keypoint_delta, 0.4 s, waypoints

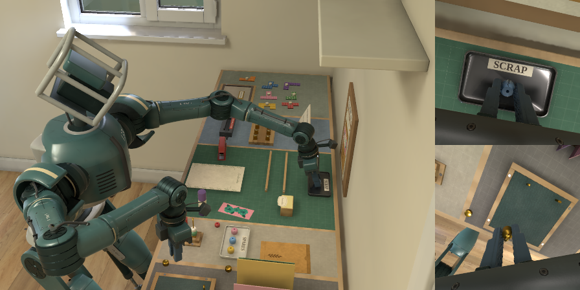R -125 965 969, -1 100 0, 51 0 -86, 15. L 339 1084 1441, 31 95 1, -17 6 -98, 21. Base. Camera 1104, -1 54 84, 100 2 0

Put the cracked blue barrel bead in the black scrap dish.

R500500500504500494497500506 L500500500498501490502499510 B500500500
